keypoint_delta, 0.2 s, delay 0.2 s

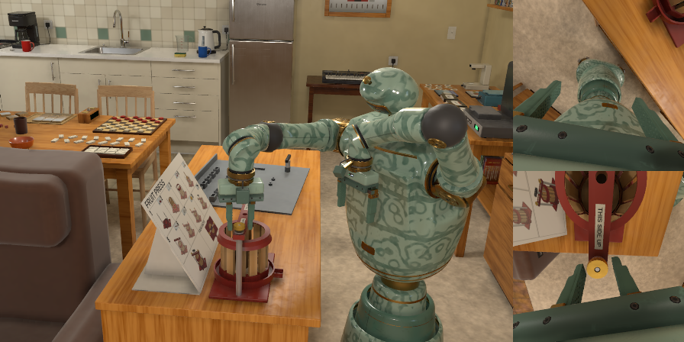R -32 611 1250, -1 100 0, 99 1 16, 41. L 279 605 1340, 0 100 0, -51 0 86, 110. Base. Camera 832, 1 35 94, 100 -2 0

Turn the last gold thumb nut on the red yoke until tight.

R500500500530501456467501544 L500500500 B500500500
